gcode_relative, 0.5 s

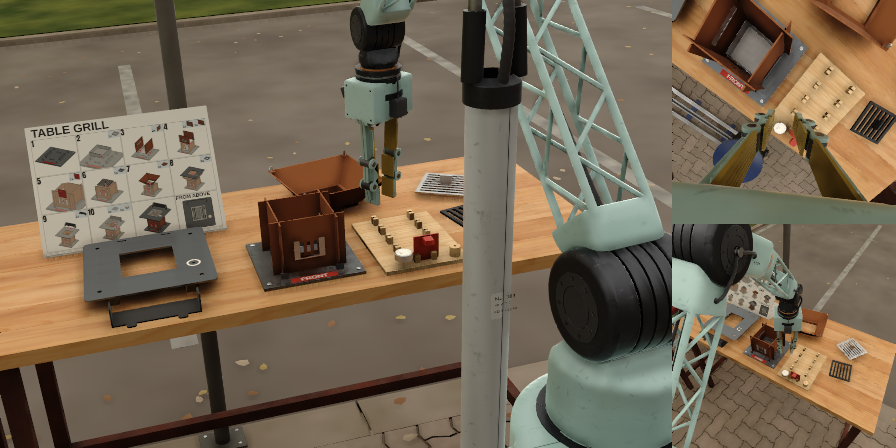R 804 61 160, 1 0 -100, 50 -86 0, 38. Camera -765 568 852, 88 -23 -42, -27 -96 -5

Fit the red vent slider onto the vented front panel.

G91 G1 X-44.0 Y-53.3 Z-16.8 A0.0 B-0.2 C-19.7 S38.5
